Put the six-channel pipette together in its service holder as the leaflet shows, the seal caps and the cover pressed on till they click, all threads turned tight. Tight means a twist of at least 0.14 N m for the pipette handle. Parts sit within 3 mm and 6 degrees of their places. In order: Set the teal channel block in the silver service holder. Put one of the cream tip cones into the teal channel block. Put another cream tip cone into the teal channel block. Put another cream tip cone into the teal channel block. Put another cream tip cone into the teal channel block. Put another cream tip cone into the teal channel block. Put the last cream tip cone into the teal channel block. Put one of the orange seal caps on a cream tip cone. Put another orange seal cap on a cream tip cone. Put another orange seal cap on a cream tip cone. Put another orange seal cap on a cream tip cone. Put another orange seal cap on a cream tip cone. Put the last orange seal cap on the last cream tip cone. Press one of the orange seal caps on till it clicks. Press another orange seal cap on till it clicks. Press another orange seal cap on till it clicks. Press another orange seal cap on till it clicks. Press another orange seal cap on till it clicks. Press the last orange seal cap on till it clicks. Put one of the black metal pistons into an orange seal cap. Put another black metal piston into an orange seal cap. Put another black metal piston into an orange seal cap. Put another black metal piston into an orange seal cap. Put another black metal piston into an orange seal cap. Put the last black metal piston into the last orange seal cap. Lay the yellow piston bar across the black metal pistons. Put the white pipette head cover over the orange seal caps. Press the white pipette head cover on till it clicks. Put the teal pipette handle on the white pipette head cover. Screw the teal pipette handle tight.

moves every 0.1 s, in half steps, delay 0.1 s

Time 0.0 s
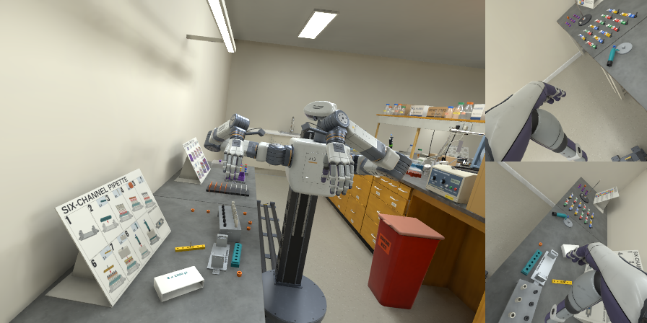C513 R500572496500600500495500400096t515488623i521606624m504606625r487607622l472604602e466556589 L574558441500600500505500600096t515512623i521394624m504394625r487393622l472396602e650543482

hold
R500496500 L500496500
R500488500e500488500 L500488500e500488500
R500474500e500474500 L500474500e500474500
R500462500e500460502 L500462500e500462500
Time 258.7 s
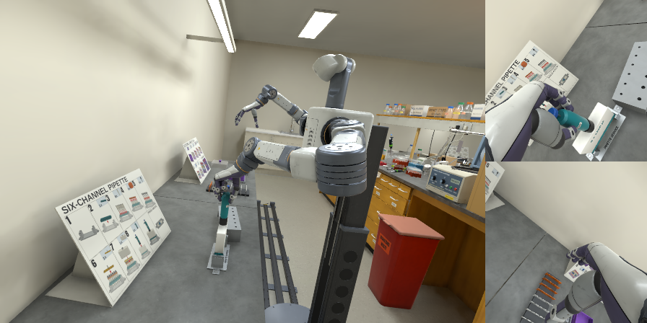C513 R509530608500600500400500500096t515488623i521606624m504606625r487607622l472604602e600514646 L493586459500600499591499459022t514472624i524436625m507435625r490458556l478458551e551529373

L498500500500434502500t501497500i500502500m500502500r500499500
L500494500t500501500i500499500m500499500r500501500
L500476500500502500500t500503500i500496500m501497500r500501500
L500460500500520500500t500503500i500496500m500496500
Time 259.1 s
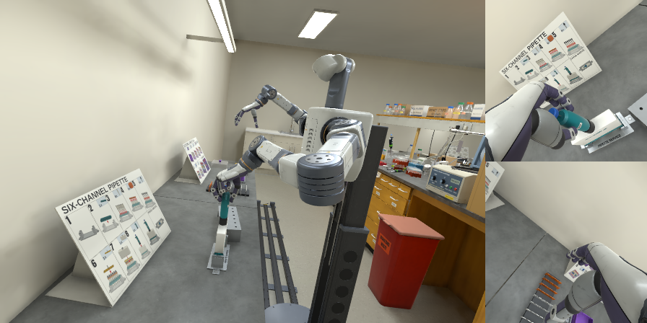C513 R509530608500600500400500500096t515488623i521606624m504606625r487607622l472604602e600514646 L493586459500600500600500496025t514475624i525434626m506434625r490458556l478458551e544537378

L500454498500552500500
L502460500500582500500i500497500m500498500r500501502l500501501e550452468
L500470498500594500500t501500500i499498500m500498500r500501506l501502505e548456470
L498484498502592500500t501500500r500501506l500501504e533472481
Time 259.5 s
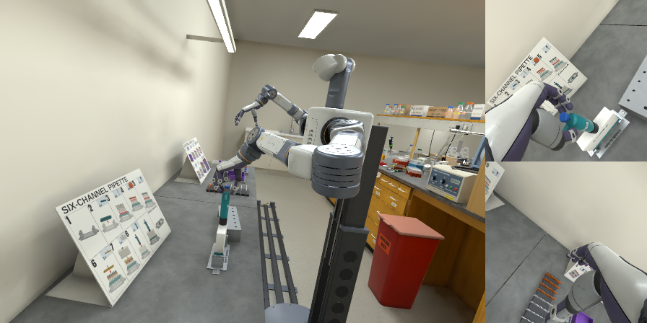C513 R509530608500600500400500500096t515488623i521606624m504606625r487607622l472604602e600514646 L493577459500600499590499457032t514477624i525430626m507431625r490459557l478459552e549531374

L498496498502590500500l500501503e513488493
L498500500502590500500r500500502l500500502
L498500500500588500500r500500502
L498500500500594500500r500500502l500500502
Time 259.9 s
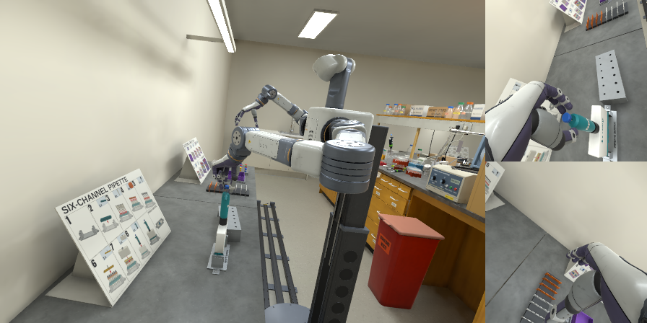C513 R509530608500600500400500500096t515488623i521606624m504606625r487607622l472604602e600514646 L493576459500600499548499412032t515477624i524430626m507429625r490459563l478460556e553527372

L500502500500604500500r500500502
L500500500502610500500r500500502l500500502
L500500502502612500500e424512550
L500500502500612500500l501500501
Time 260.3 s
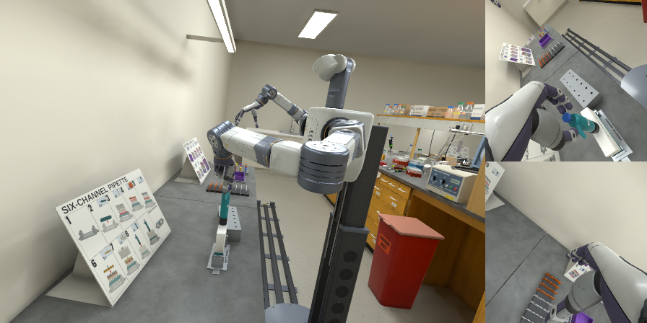C513 R509530608500600500400500500096t515488623i521606624m504606625r487607622l472604602e600514646 L492576459500600500478500402032t515477624i524430626m507429625r490460565l478460558e543530377

L500500502500612500500l501501501e419496565
L500500502500612500500
L500500500498610500500
L500510500498610500500e437478567
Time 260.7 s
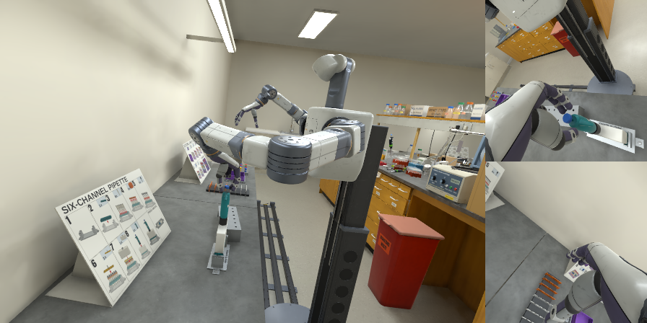C513 R509530608500600500400500500096t515488623i521606624m504606625r487607622l472604602e600514646 L492576459500600501416501446032t515477624i524430626m507429625r490460566l479461560e527531389

L500522500498612500500t500499500i500502500m500501500e441442565
L500538500498584502500t500495500i500506500m500505500e458432548
L500552498498544500500e478462528
L500546498t500495500i500506500m500505500e493494511
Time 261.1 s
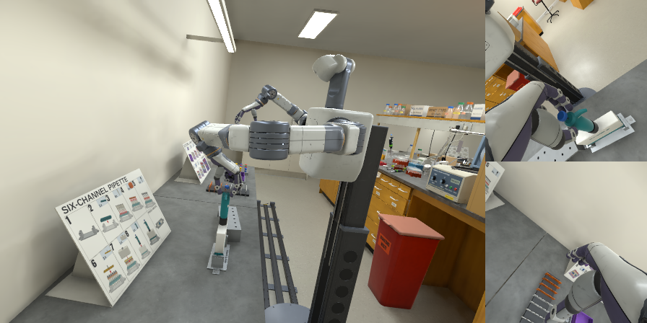C513 R509530608500600500400500500096t515488623i521606624m504606625r487607622l472604602e600514646 L492581459500600501400500508026t515474624i524433626m507432625r490460566l479461560e516523401

L500528498t500501500i500501500m500505500e496506506
Lt501498499i500503499m500501499
Lt501491498i499505499m500503499r500500499l500500499
Lt502483496i499507498m499505498r500500497l500500497
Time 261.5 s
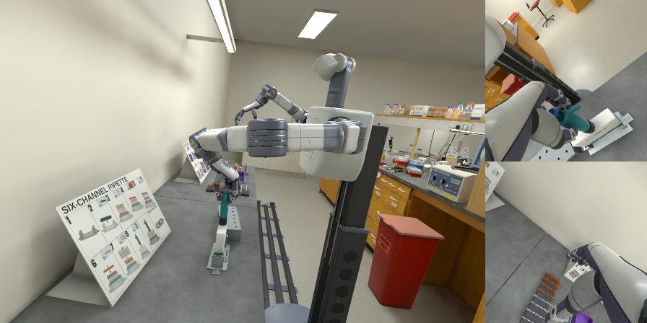C513 R509530608500600500400500500096t515488623i521606624m504606625r487607622l472604602e600513646 L493586459501600500400501510024t514474624i524435626m507435625r490460566l479461560e515522403

L498502500t502481495i498509497m499507497l501500497
Lr500500497
L500502500500490502500i498510497m500508497r500500497l501499497
L500502500500452502500t503483495
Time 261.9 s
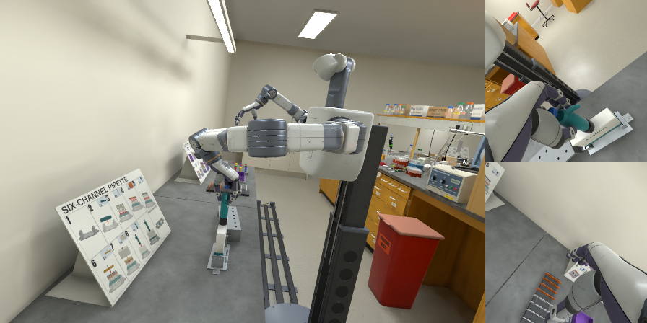C513 R509530608500600500400500500096t515488623i521606624m504606625r487607622l472604602e600513646 L492586459500600500400500509022t514472624i524436625m506435625r490460562l479461556e515522403

L500502500500414500500m500507498r500500497l500500498e534504451
Re494506500 L500502498500392500500r500500497l500500498
L500500498500388500500
L500500498502386500500
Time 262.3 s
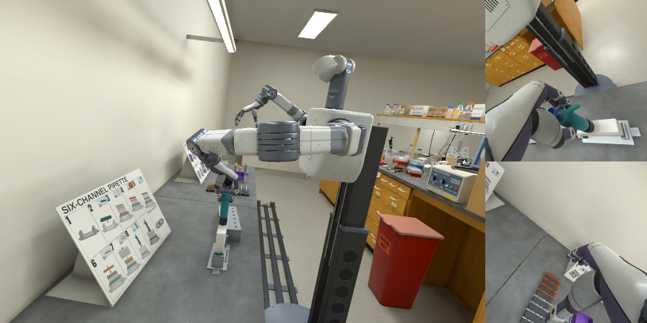C513 R509529608500600500400500500096t515488623i521606624m504606625r487607622l472604602e599514646 L492586459500600499416499445022t514472624i524435625m506435625r491460558l479460553e524522392

L500502500502386500500r499499498l500499499
L500502500500386500500
L500502498500388500500e578488442
L500502498502394502500t502483495r500499499l500499499
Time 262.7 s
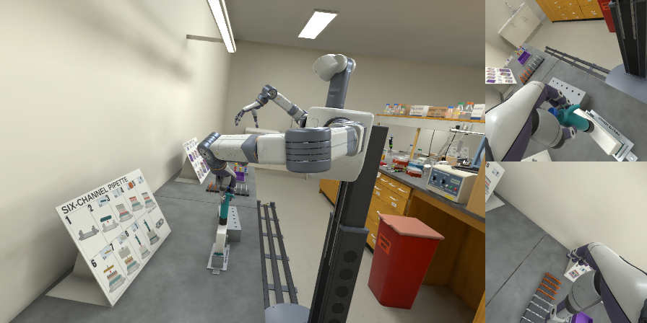C513 R509530608500600500400500500096t515488623i521606624m504606625r487607622l472604602e600514646 L493586459500600499469499405022t514472624i524435625m506435625r490459557l479459552e535523382

L500502500502398502500
L500502500500408500500
L500502498500418500500r500498499
L500502500500422500500
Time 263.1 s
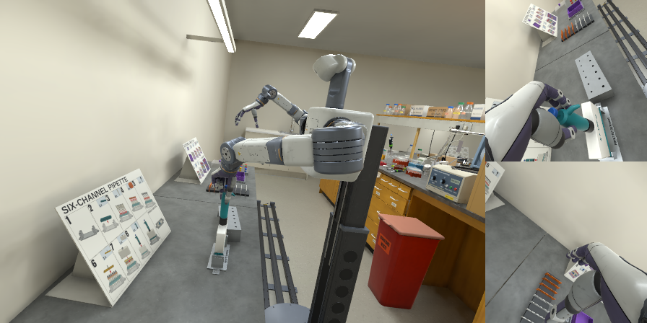C513 R509530608500600500400500500096t515488623i521606624m504606625r487607622l472604602e599514646 L493586459500600499535499406022t514472624i524435625m506435625r490458556l478458551e547520374

Re500500500 L502502500500422500500e521516490
L500502500500420500500e512538495
L500502498500418502500e500554504
L500502500500408502500e481564516
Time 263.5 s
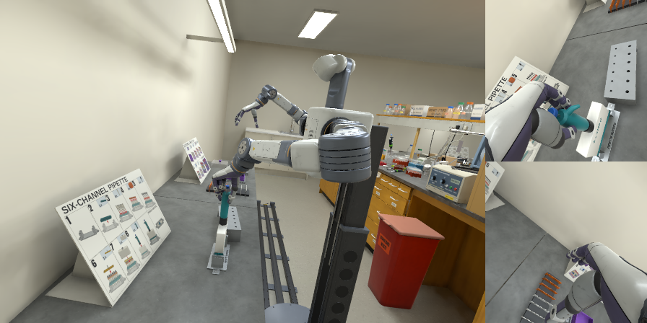C513 R509530608500600500400500500096t515488623i521606624m504606625r487607622l472604602e599514646 L493586459501600499578499437022t514472624i524435625m506435625r490457556l478458551e551523372

L500500500500402502500t502487497i499507498m500506498
L498498498500430502500t501496499i500503499m500502499
L498494498t500501500i500499500m500499500
L498478500500500500500t500503500i500497500m500497500
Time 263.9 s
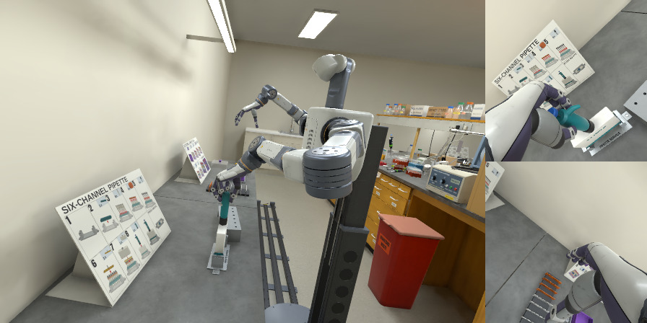C513 R509530608500600500400500500096t515488623i521606624m504606625r487607622l472604602e599514646 L493586459500600500599500486023t514473624i524435625m506435625r490457556l478458551e546533376

L500460500500516500500t500504500i499496500m500496500
L502456500500546500500
L502462500500574498500t500501500i500497500m500498500r500501502l500501501
L500470498500590500500t501500500m500499500r500502504l500501504
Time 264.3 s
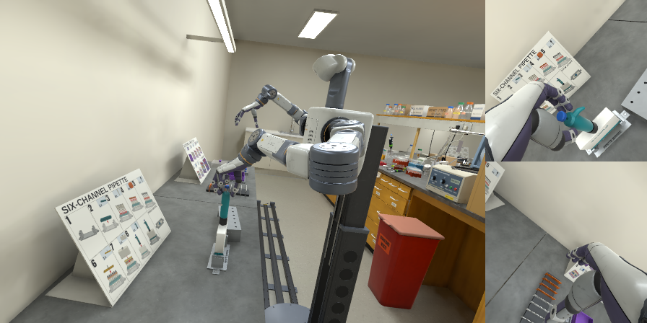C513 R509530608500600500400500500096t515488623i521606624m504606625r487607622l472604602e599514646 L493579459500600499594500465031t514477624i523431625m506431625r490457556l478458551e548530375

L498482498502590500500t501500500m500499500r500503505l500501503
L498494498502590500500r500501506l501501505e508486495
L498498500502590500500l500500503
L498500500500590500500r500499503l500500503
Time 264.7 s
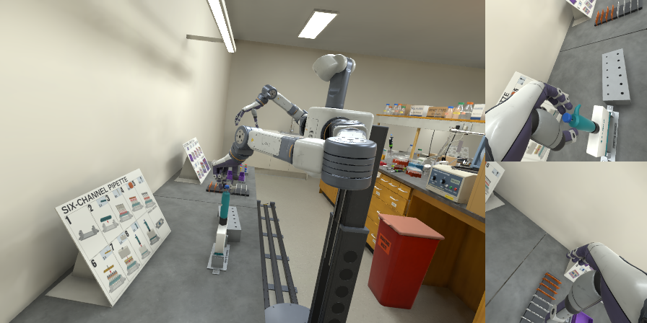C513 R509529608500600500400500500096t515488623i521606624m504606625r487607622l472604602e600514646 L493576459500600499556499417032t515477624i524429625m506430625r490459562l478460556e553525372

L498500500500592500500r500500502
L500502500500600500500
L500502502502606500500r500501501l501500501
L500500502502608500500r500501501e422510552
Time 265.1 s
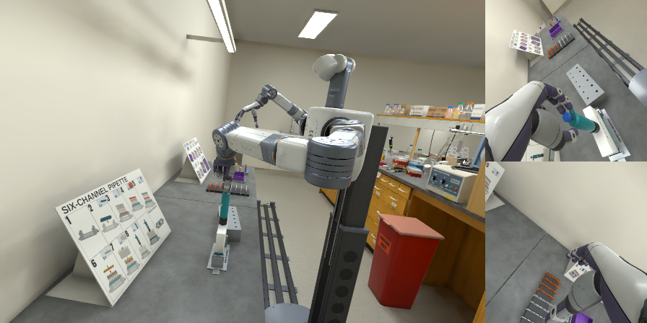C513 R509530608500600500400500500096t515488623i521606624m504606625r487607622l472604602e600514646 L493576459500600500484500401032t515477624i524429625m506430625r490459565l478460558e542528378

L500500502500608500500
L500500500498608500500l500501501
L500500502498606500500e429492564
L498500500498606500500
